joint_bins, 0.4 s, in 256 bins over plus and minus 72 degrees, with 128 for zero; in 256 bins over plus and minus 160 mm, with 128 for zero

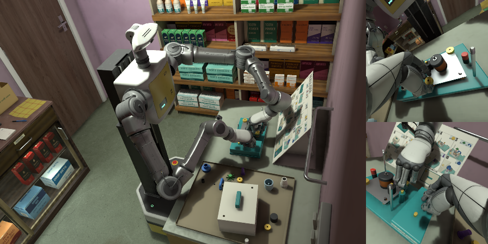R joints 30 32 -49 129 18 -79 63, 544 -35 62, 4 30 -95, 96 24 11, 5, tips 17 40 134, 26 61 136, 7 61 135, -11 43 71. L joints 75 34 -73 82 118 -91 -101, 576 72 50, 0 -1 -100, 95 32 -1, 24, tips 15 -31 134, 25 -72 135, 7 -71 135, -11 -43 65. Torso joints 667. Base. Camera 832 -1060 1168, -39 65 -65, 91 37 -18

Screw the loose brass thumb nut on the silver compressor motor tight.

128 128 128 128 128 128 128 34 128 128 128 128 128 128 128 128 128 128 128 128 123 148 125 154 121 176 191 58 128 128 127 128 129 128 128 128 128 128 128 128 128 128 128 128
